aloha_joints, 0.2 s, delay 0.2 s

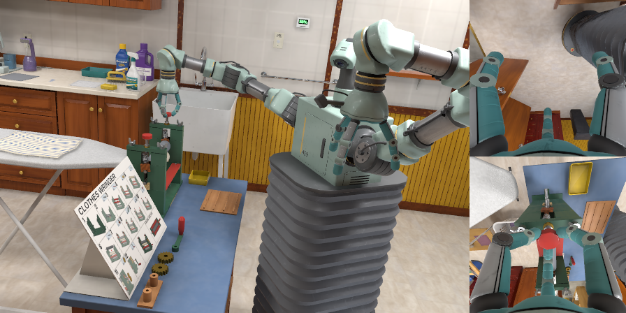R joints 122 73 -112 56 -132 127 -4, 406 -676 327, -1 1 -100, -48 88 1, 31, tips 0 -21 145, 21 12 145, -21 13 145. L joints 14 130 13 108 -87 125 -112, 271 407 528, 0 0 -100, 0 -100 0, 142, tips 0 82 147, 71 -41 147, -71 -41 147. Torso joints 425. Base. Camera 860 1124 840, -37 -86 -35, -93 37 9
[0.242, 2.278, 0.221, 1.881, -1.516, 2.189, -1.957, 1.00, 0.000, 0.082, 0.147, 0.071, -0.041, 0.147, -0.071, -0.041, 0.147, 2.121, 1.282, -1.961, 0.970, -2.311, 2.223, -0.061, 0.21, 0.000, -0.021, 0.145, 0.021, 0.012, 0.145, -0.021, 0.013, 0.145, 0.425, 0.000, 0.000, 0.000]

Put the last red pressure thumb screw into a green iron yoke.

[0.242, 2.278, 0.222, 1.880, -1.515, 2.189, -1.957, 1.00, 0.000, 0.082, 0.147, 0.071, -0.041, 0.147, -0.071, -0.041, 0.147, 2.033, 1.310, -1.808, 0.998, -2.400, 2.273, 0.966, 0.11, -0.001, -0.004, 0.136, -0.004, 0.000, 0.132, 0.004, -0.002, 0.131, 0.425, 0.000, 0.000, 0.000]
